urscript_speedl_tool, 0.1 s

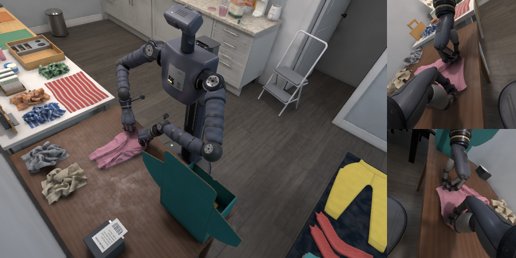R -257 1043 985, 6 100 -4, 30 -6 -95, 0, tips 12 51 121, 21 46 124, 4 63 124, -13 52 121, -27 53 110. L -167 1043 899, -4 100 7, 97 5 -22, 0, tips 15 -35 123, 21 -48 125, 5 -51 123, -13 -47 121, -28 -49 109. Base. Camera 1057, 8 71 70, 99 -11 0

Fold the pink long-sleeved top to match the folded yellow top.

speedl(in_tool([0.000, 0.000, 0.000, 0.00, 0.00, 0.00]), a=5) # right
rq_move(255) # right
set_thumb([0.000, 0.000, 0.000]) # right
set_index([0.000, 0.000, 0.000]) # right
set_middle([0.000, 0.000, 0.000]) # right
set_ring([0.000, 0.000, 0.000]) # right
set_little([0.000, 0.000, 0.000]) # right
speedl(in_tool([0.000, 0.000, 0.000, 0.00, 0.00, 0.00]), a=5) # left
rq_move(255) # left
set_thumb([0.001, -0.013, -0.008]) # left
set_index([0.000, 0.000, 0.000]) # left
set_middle([0.000, 0.000, 0.000]) # left
set_ring([0.000, 0.000, 0.000]) # left
set_little([0.000, 0.000, 0.000]) # left
set_base([0.000, 0.000, 0.00])
